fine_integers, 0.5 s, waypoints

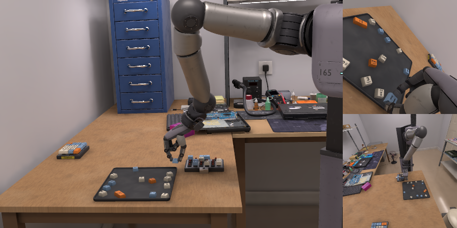R 246 -450 61, 0 -1 -100, 56 -83 0, 6, tips 13 24 104, 13 49 105, 5 37 59, -8 34 52. Base. Camera 1040 461 464, -64 -74 -21, -75 66 -5
24580,-44956,6071,30003,9186,-75,644,1268,2417,10435,1319,4943,10530,507,3700,5922,-819,3396,5201,0,0,0

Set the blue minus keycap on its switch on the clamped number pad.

17346,-46593,6081,21656,22684,-33,0,1250,2721,10441,1404,4598,10427,500,3689,5949,-822,3397,5192,-1,-2,-4
